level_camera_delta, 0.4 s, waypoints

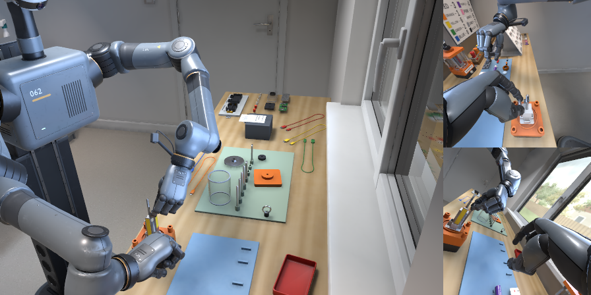R -135 619 587, 31 87 39, 55 -50 67, 18, tips 17 23 123, 26 70 125, 6 44 75, -13 40 67. L -193 632 782, -49 87 6, -10 -13 99, 1, tips 16 -34 123, 25 -58 125, 6 -45 64, -14 -43 57. Base. Camera 797, -2 49 87, 100 3 0

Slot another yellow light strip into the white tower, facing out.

R500500500500500500499t500500500i500500500m500500501r500500500 L500510500500500500499t503489497i499511496m500500500r500500500 B500500500
